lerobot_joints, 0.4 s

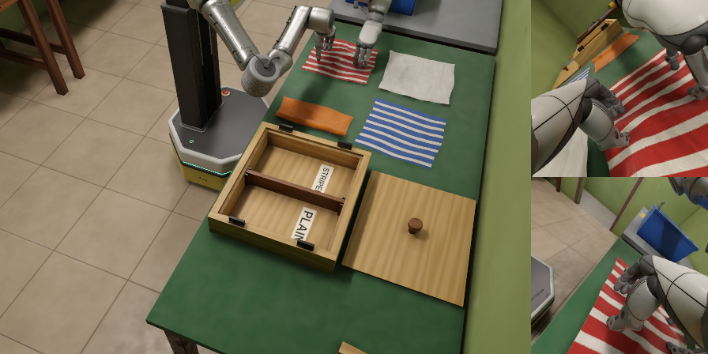R joints 52 44 -64 130 66 -60 0, 456 2 16, 0 2 -100, -1 100 2, 50, tips 12 8 134, 24 73 135, 6 76 135, -11 74 131. L joints 71 42 -75 100 93 -48 -24, 613 0 16, 1 -2 -100, 0 100 -2, 37, tips 14 -21 134, 25 -74 136, 7 -74 135, -11 -74 131. Torso joints 625. Base. Camera 800 -1476 1064, -23 59 -77, 93 37 1
{"right_j1.pos": 52.1, "right_j2.pos": 44.1, "right_j3.pos": -64.4, "right_j4.pos": 130.0, "right_j5.pos": 66.4, "right_j6.pos": -59.5, "right_j7.pos": -0.4, "right_grip.pos": 48, "right_thumb_x.pos": 11.6, "right_thumb_y.pos": 8.0, "right_thumb_z.pos": 133.7, "right_index_x.pos": 24.5, "right_index_y.pos": 73.2, "right_index_z.pos": 135.4, "right_middle_x.pos": 6.5, "right_middle_y.pos": 75.6, "right_middle_z.pos": 135.1, "right_ring_x.pos": -11.3, "right_ring_y.pos": 74.0, "right_ring_z.pos": 131.4, "left_j1.pos": 70.8, "left_j2.pos": 41.6, "left_j3.pos": -74.6, "left_j4.pos": 100.3, "left_j5.pos": 93.2, "left_j6.pos": -47.6, "left_j7.pos": -24.0, "left_grip.pos": 36, "left_thumb_x.pos": 13.7, "left_thumb_y.pos": -20.5, "left_thumb_z.pos": 133.7, "left_index_x.pos": 24.6, "left_index_y.pos": -74.1, "left_index_z.pos": 135.6, "left_middle_x.pos": 6.6, "left_middle_y.pos": -73.7, "left_middle_z.pos": 135.1, "left_ring_x.pos": -11.3, "left_ring_y.pos": -74.2, "left_ring_z.pos": 131.3, "t1.pos": 625.3, "forward.pos": 0.0, "left.pos": 0.0, "turn_left.pos": 0.0}

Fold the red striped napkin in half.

{"right_j1.pos": 51.9, "right_j2.pos": 44.2, "right_j3.pos": -64.4, "right_j4.pos": 130.0, "right_j5.pos": 66.4, "right_j6.pos": -59.4, "right_j7.pos": -0.5, "right_grip.pos": 40, "right_thumb_x.pos": 11.7, "right_thumb_y.pos": 9.6, "right_thumb_z.pos": 133.8, "right_index_x.pos": 24.5, "right_index_y.pos": 65.4, "right_index_z.pos": 135.5, "right_middle_x.pos": 6.5, "right_middle_y.pos": 67.5, "right_middle_z.pos": 135.4, "right_ring_x.pos": -11.3, "right_ring_y.pos": 65.8, "right_ring_z.pos": 131.4, "left_j1.pos": 70.7, "left_j2.pos": 41.6, "left_j3.pos": -74.5, "left_j4.pos": 100.2, "left_j5.pos": 93.2, "left_j6.pos": -47.5, "left_j7.pos": -24.1, "left_grip.pos": 23, "left_thumb_x.pos": 15.0, "left_thumb_y.pos": -26.6, "left_thumb_z.pos": 133.7, "left_index_x.pos": 24.7, "left_index_y.pos": -65.7, "left_index_z.pos": 134.8, "left_middle_x.pos": 6.6, "left_middle_y.pos": -65.5, "left_middle_z.pos": 135.2, "left_ring_x.pos": -11.3, "left_ring_y.pos": -66.0, "left_ring_z.pos": 131.3, "t1.pos": 625.2, "forward.pos": 0.0, "left.pos": -0.1, "turn_left.pos": 0.0}
